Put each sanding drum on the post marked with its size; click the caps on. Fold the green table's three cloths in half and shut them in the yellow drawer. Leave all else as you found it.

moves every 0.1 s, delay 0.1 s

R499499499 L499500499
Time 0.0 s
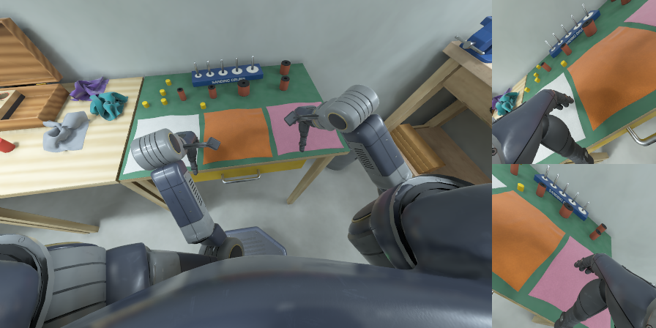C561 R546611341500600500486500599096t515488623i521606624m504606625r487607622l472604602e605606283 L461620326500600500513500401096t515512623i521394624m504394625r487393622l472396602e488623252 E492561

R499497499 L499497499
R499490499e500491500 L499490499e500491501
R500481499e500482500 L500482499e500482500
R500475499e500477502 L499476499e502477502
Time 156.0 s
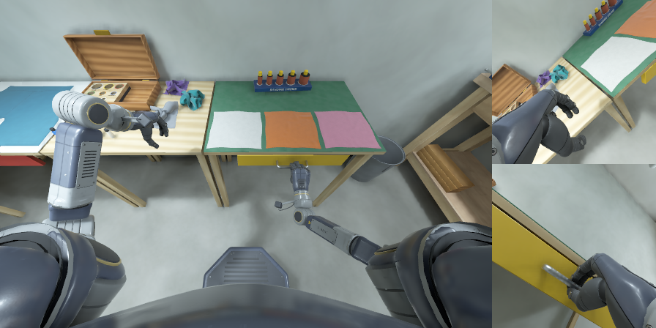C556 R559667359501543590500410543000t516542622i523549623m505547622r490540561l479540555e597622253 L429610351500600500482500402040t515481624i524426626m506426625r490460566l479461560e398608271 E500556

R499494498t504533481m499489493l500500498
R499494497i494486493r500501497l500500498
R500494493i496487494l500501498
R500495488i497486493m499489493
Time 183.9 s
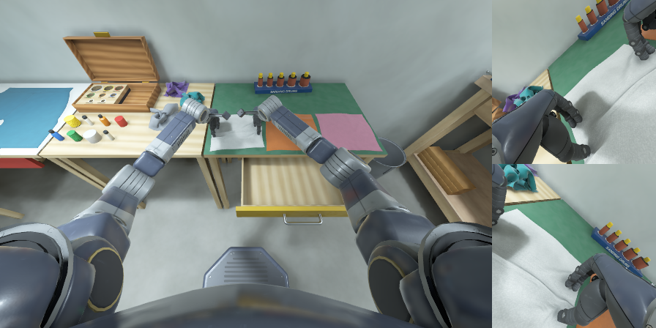C556 R518643405499600509490491599037t515501624i524552626m506553626r490540566l479539560e569597312 L468643401501600508489508401036t516498624i524446626m506449626r490460566l479461559e425604303 E500556

R502505502502500500500t500508501m500498499 Lm500501499
Rt500520500i498494498m500494496r500500498l500500498 Lt499483500i498505498m499505497r500500499l500500499
Rt500508500i500501500m500499499r500500499l501500500 Lt499495500i500502499m500501500r500499500l501500500
Rt500519501i499497499m499495498r500500498l500500499 Lt499485500i499502499m500503498r500500499
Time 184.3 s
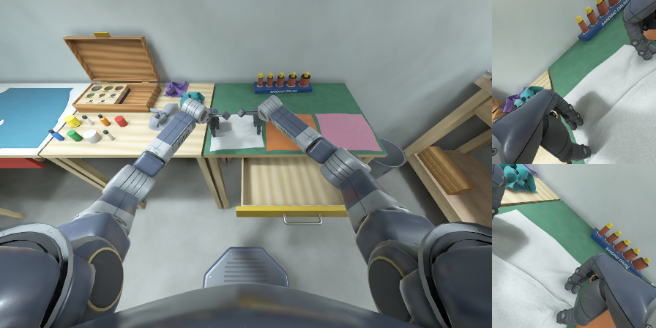C556 R518643405499600510490490599033t516499624i523546624m506547624r490540566l479539559e570597312 L468643401501600509489509401031t516499624i523453625m506453624r490460566l478461559e425604304 E500556

Rt500505500i501501500m500501502r500500501l500500501 Lt499494500i501499500m501498501r500500501l500500501
Rt500516500i500499500m500499500r500500501l500501500 Lt500484500i499500500m500502499r500500499l500500499
Rt501527498i499496498m500496497r500501498l500501498 Lt499492500i501499501m500498502r500500501l500500501
Rt500512500i501502501m501500500r500500501l501500500 Lt500482499i500501500m499502499r500500499l500500499
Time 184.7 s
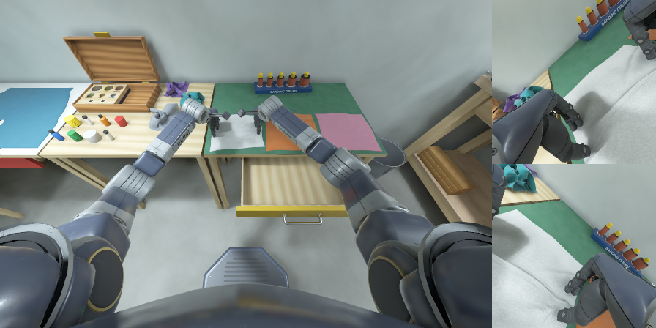C556 R518643405499600510490490599027t515502624i522542623m506545624r490540565l479539559e570597312 L468643401501600509489509401029t516498624i523454624m506455624r490460566l479461559e425604304 E500556

Rt501524498i499499500m500495499r500500499l500500499 Lt500470497i498507497m499507496r500500497l500499498
R501505501t500517499i501503502m500501502r500500501l500499501 Lt499484500i499500500m500501500r499500500l501500500
Rt501529496i499497499m499496498r500501498l500500499 Lt501477498i499504499m500503499r500500499l500500499
Rt501515499i501501501m500501501r500500501l500500501 Lt500490500i501496502m501494503r500500502l500501502
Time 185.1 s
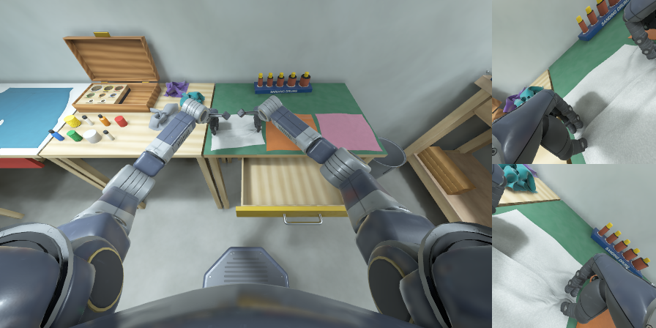C556 R518643405499599510490490599011t515516624i522542623m506541623r490540565l479539558e570597312 L468643401501600509489509401012t515485624i522457623m505459622r490460564l479460558e425604303 E500556

Rt502521495i499497498m499496497r500500498l500500499 Lt501478497i499503499m500501499r500500499l500500499
Rt503528491i497493496m498492495r500500497l501500498 Lt500494500i502496501m501496502r500500502l500500501
Lt501484498i500502499m500502499r500499500l501500500
Rr500500497l501501498 Lt502477494i498506497m499506496r500499498l500499498
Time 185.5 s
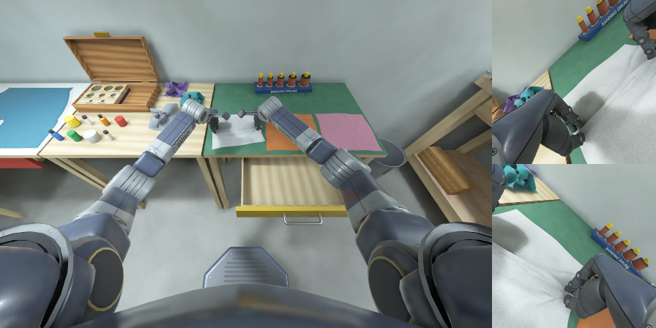C556 R518643405499599511490489599000t515526624i522541622m506541622r490541563l479539557e570597311 L468643401501600509489509401005t515477624i522457623m505457623r490460565l479461558e425604303 E500556

Ri498493496r500500497l501501498 Lt503469490i496510495m499511493r500500497l501500497
Rt503528490l500500498 Lt503473491m499508495r500500497l501500497
Rr500501497l500500498 L500503500r500500497l501499498
Rl500500498 Lm499506496r500500497l500500498
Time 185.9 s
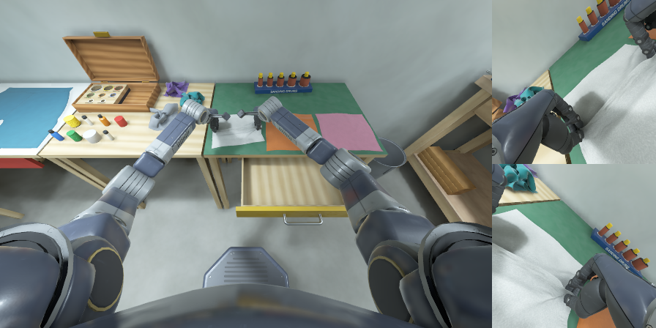C556 R518644405499599511490489599000t515528624i521543623m506541623r490541559l479540554e570597311 L468644401501600510489510401000t516471623i523457623m505460621r490460563l479461556e425605303 E500556

Rr500501498l500501498 Lt502474490r500500497l500500498
Rr499501498 Lt502473490r500500497l500500498
Rl500501499 Ll500499498
Rr499501499l500501499 Lm500502499r500499498l500499498
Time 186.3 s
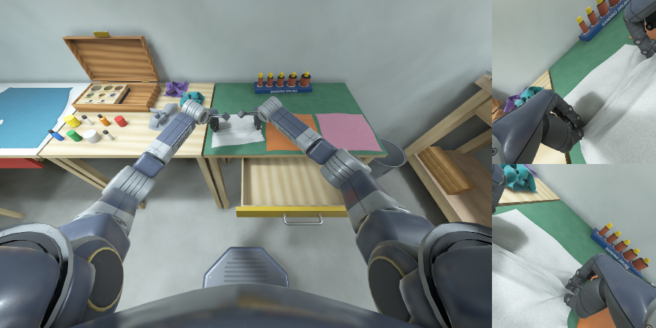C556 R518644405499599511490489599000t515528623i521543623m506541623r490542557l479541552e570597311 L468644401501600510489510401000t516469623i523456623m505464619r490460559l479460553e425605302 E500556

Rr500501499
R501502500 L500502500r500499499l500499499
Lr499499499l500499499
R501501501 L500501500
R501500500 Lr499499499
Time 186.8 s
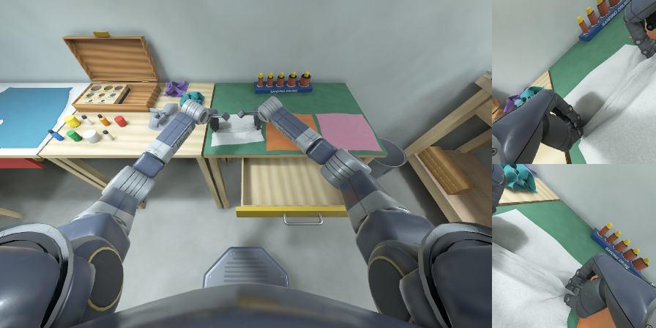C556 R518644405499599511490489599000t515528623i521543623m506541623r490543556l478542551e570597311 L468643401501600510489510401000t516467623i524455624m505463620r490458557l478459551e425605302 E500556

L500500499r500499499
R501500499
R501499499 L501500499
Ri497490495
hold
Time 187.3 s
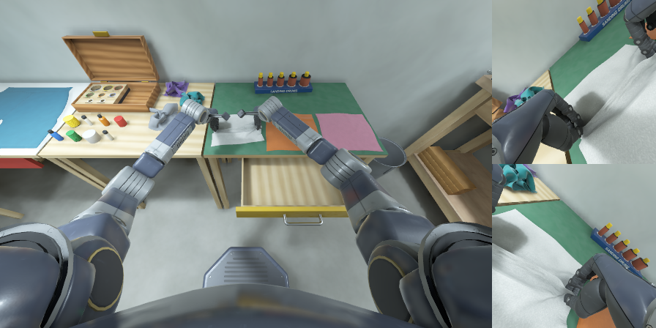C556 R518643405499599511490489599000t515529623i521544623m506542623r490543556l478542551e570597310 L468643400501600510489510401000t516466623i524455624m505462621r490457556l478458551e425605302 E500556

hold
Ri496490495 L500500499
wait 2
Lm499504497
hold
L500499500
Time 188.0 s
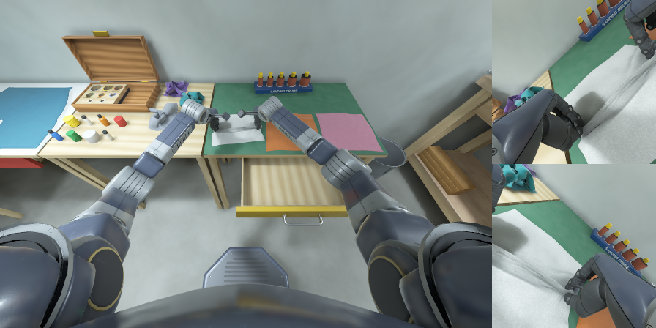C556 R518643405499599511490489599000t515530623i522544623m506542623r490543556l478542551e570597310 L468643400501600510489510401000t516465623i524455624m505462621r490457556l478458551e425605302 E500556

R501497499 L500497500
R501495499 L500495499
R500492498 L501493499
R500490497 L501490499501500499500
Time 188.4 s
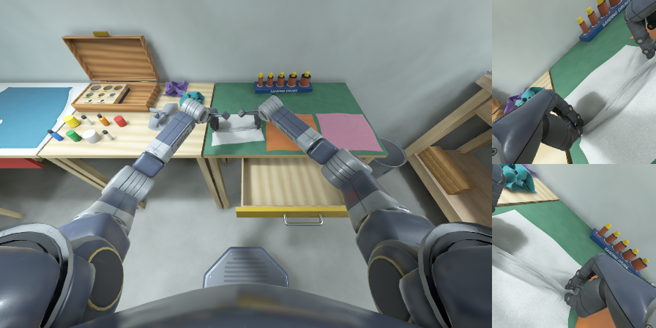C556 R519643404499599511490489599000t515530623i522544623m506542623r490543556l478542551e571597310 L468642400501600510489510401000t516464623i524455624m505461621r490457556l478458551e425604302 E500556

R501489497 L501489499
R500489498 L500489499
R500489498 L500488499
R500489497499500500500 L500489499
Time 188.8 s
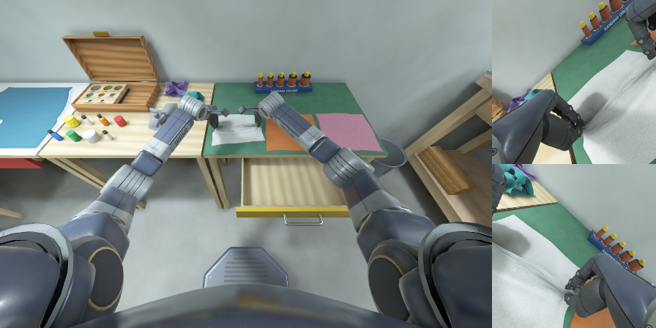C556 R519638404499599511490489599000t515530623i522544623m506542623r490543556l478542551e572596310 L468638400502599510489511401000t516464623i524454624m505461621r490457556l478458551e424604302 E500556

R500490498 L500490499
R500492498 L500492499
R501494498 L500495499
R501496499 L500497499
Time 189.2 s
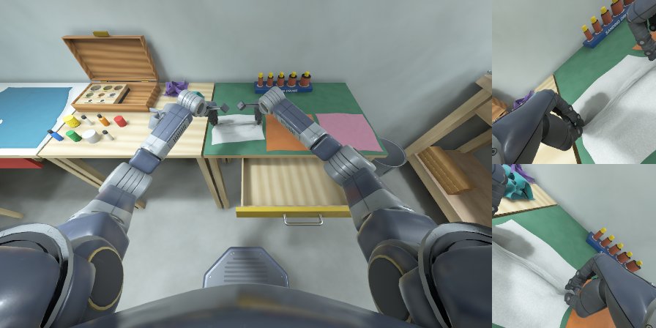C556 R518634403499599510490490599000t515530623i522544623m506542623r490543556l478542551e572595311 L468634401502599511489511401000t516464623i524454624m505461621r490457556l478458551e424602303 E500556

hold
hold
hold
R501496498 L500496499
R501492497 L500492498
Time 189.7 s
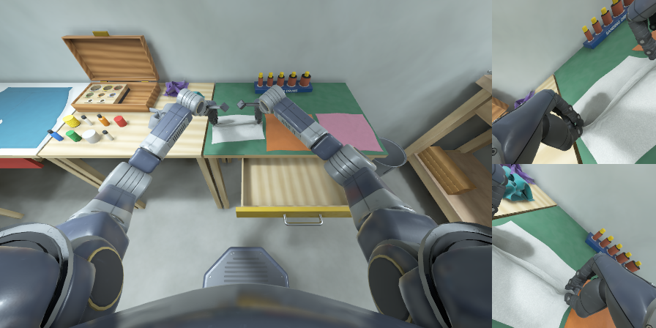C556 R518633403499599510490490599000t515530623i522544623m506542623r490543556l478542551e572595311 L468634401502599511489511401000t516464623i524454624m505461621r490457556l478458551e424602303 E500556

R500488497 L501487498e497492504
R500485496 L501484498
R501482496e503491504 L500482498
R501480496 L499480498
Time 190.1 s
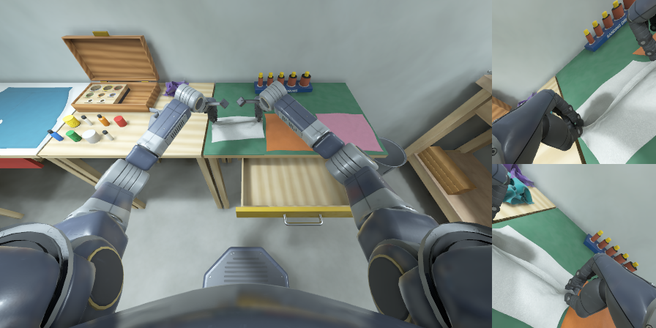C556 R519629402499599510490490599000t515530623i522544623m506542623r490543556l478542551e573593311 L468629400502599511489511401000t516464623i524454624m505461621r490457556l478458551e423600304 E500556

R500480496 L500479498
R500479496 L500479498
R500479495 L500479498
R500480495 L501480498
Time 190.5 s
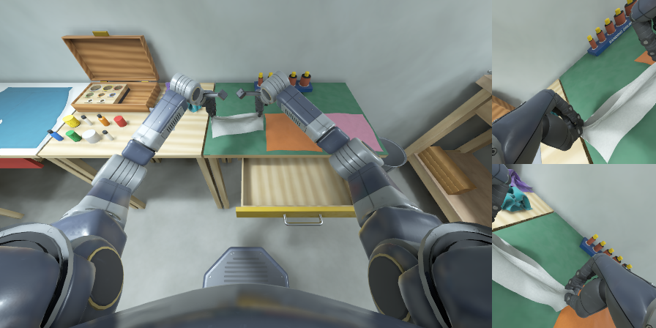C556 R519620401499599510490490599000t515530623i522544623m506542623r490543556l478542551e574590313 L468620400502599511489511401000t516464623i524454624m505461621r490457556l478458551e422596306 E500556

R501483496 L501483498
R501486497 L500486498
R500489497 L500489498
R500492498 L500491498
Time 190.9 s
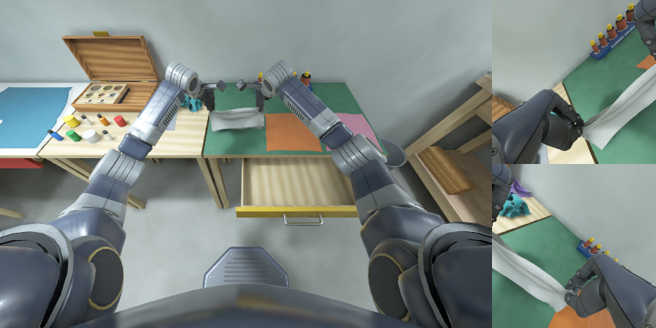C556 R519613400499599510490490599000t515530623i522544623m506542623r490543556l478542551e575587314 L467613399502599511489511401000t516464623i524454624m505461621r490457556l478458551e422593308 E500556

L500495498500500501500
R501498499500501500500
L501500499
hold
